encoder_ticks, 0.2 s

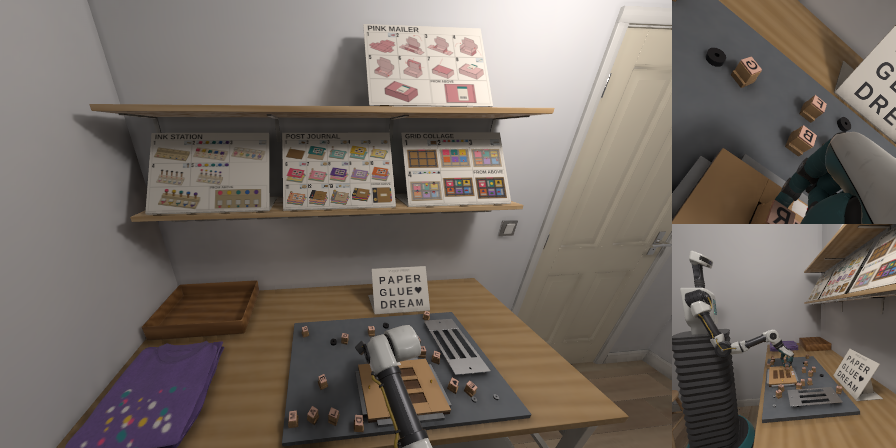R joints 17 8 91 2 -77 11, 519 -298 71, -10 2 -100, 98 -19 -10, 7, tips 15 32 124, 15 61 125, 7 45 63, -10 43 56, -22 42 51. Torso joints 456. Base. Camera 81 -28 757, 90 -24 -37, -26 -96 0
2246,2140,3080,2070,1170,2171,7,15,32,124,15,61,125,7,45,63,-10,43,56,-22,42,51,456,0,0,2048

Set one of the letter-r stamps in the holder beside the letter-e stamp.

2249,2141,3066,2073,1184,2168,0,16,43,120,17,50,121,7,45,63,-10,43,55,-21,42,51,456,0,0,2048
